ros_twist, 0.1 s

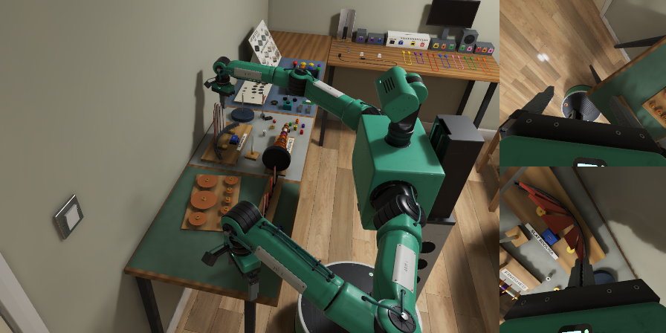R 718 -614 175, 0 1 -100, 85 -53 0, 3. L 499 455 285, 0 0 -100, 55 -84 0, 110. Base. Camera 424 1045 1116, 8 -78 -62, -99 -10 1

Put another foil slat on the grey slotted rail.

right_twist: {linear: {x: -0.006, y: -0.004, z: -0.018}, angular: {x: 0.00, y: 0.00, z: 0.00}}
right_gripper: {position: 0.000}
left_twist: {linear: {x: 0.000, y: 0.000, z: 0.000}, angular: {x: 0.00, y: 0.00, z: 0.00}}
left_gripper: {position: 0.110}
cmd_vel: {linear: {x: 0.000, y: 0.000}, angular: {z: 0.00}}
